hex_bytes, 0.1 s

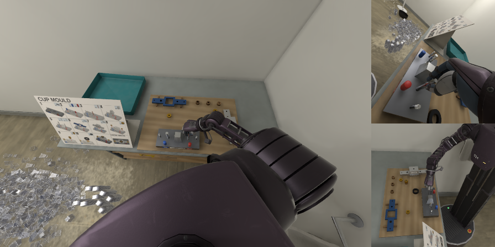R 16 610 259, -3 100 2, -97 -3 24, 4, tips 13 31 104, 21 47 106, 6 48 105, -9 35 47, -18 35 43. Base. Head -28 62. Camera 722, 0 88 47, 100 0 0

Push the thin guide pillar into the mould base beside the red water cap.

7FD801809800800800F447EE77F82781184D81880583F80F8027F2803800800800800800800800800
